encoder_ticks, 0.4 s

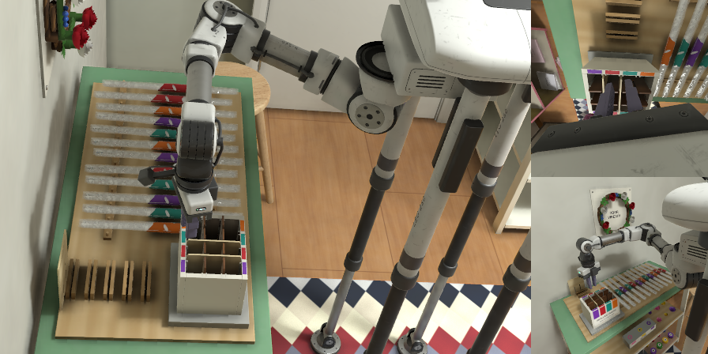R joints 25 102 -86 113 -77 90 72, 618 239 200, 0 -1 -100, 27 -96 0, 20. Torso joints 642. Base. Camera 688 1304 1366, -13 -71 -69, -99 6 13
2336,3207,1074,3335,1171,3068,2871,20,642,0,0,2048

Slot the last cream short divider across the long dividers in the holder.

2303,3185,1058,3215,1138,3086,2571,20,642,0,0,2048
